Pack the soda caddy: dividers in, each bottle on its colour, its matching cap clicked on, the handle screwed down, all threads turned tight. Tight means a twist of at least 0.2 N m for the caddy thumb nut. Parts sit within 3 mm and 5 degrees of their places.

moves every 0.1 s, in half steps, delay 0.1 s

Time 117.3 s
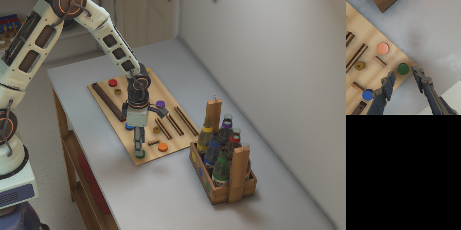C543 R482814551501600500492500400047e438669534

R502502500
hold
hold
R500512500
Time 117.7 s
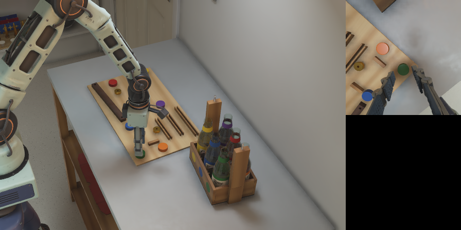C543 R482814551501600500492500400047e439670534

R500524500502500500500
R502526500
R502520500
R500516500
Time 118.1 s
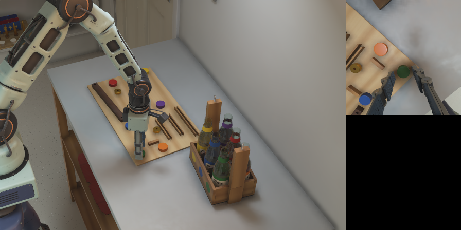C543 R482819551500600501492501400047e442672534

R500514500
R500510500
R500506500
hold
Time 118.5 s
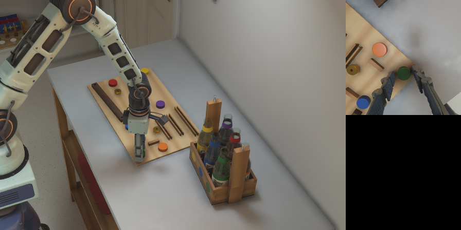C543 R482821551500600501492501400047e443674535

hold
hold
R500498500500500500460
R500498500500500500460
